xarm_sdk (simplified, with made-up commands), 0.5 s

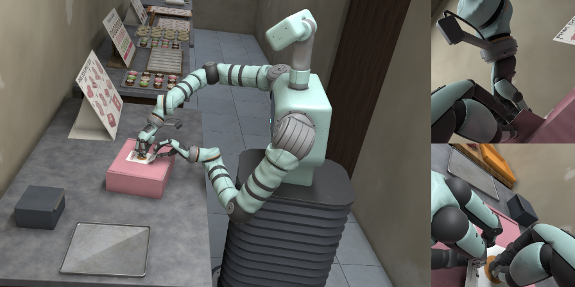R 533 -5 891, 6 9 -99, 53 84 11, 0, tips 10 35 103, 18 38 104, 4 41 105. L 485 -8 907, 86 18 -47, -46 -9 -88, 2, tips 12 -29 105, 18 -42 105, 4 -46 105. Base. Camera 255 1302 1676, 1 -88 -47, -99 -8 13
right.set_servo_cartesian([532.7, -5.3, 890.9, 173.8, 0.0, 147.8])
right.set_gripper_position(0)
right.move_thumb(10.3, 35.3, 103.2)
right.move_index(17.7, 37.9, 103.9)
right.move_middle(3.6, 41.1, 104.8)
left.set_servo_cartesian([485.3, -7.9, 906.5, -117.9, 0.3, -78.4])
left.set_gripper_position(20)
left.move_thumb(11.7, -29.2, 105.0)
left.move_index(18.1, -42.0, 104.8)
left.move_middle(3.9, -45.6, 104.7)
base.move(0.0, 0.0, 0.0)

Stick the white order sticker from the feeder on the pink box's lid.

right.set_servo_cartesian([534.0, -5.0, 879.7, 173.9, -0.1, 147.8])
right.move_thumb(13.2, 45.1, 100.1)
right.move_index(16.8, 34.0, 101.9)
right.move_middle(3.8, 38.6, 103.5)
left.set_servo_cartesian([470.4, -8.0, 918.2, -117.9, 0.2, -78.4])
left.set_gripper_position(194)
left.move_thumb(11.9, -23.1, 104.5)
left.move_index(18.1, -53.8, 105.7)
left.move_middle(3.9, -54.3, 105.5)
base.move(0.0, 0.1, 0.0)
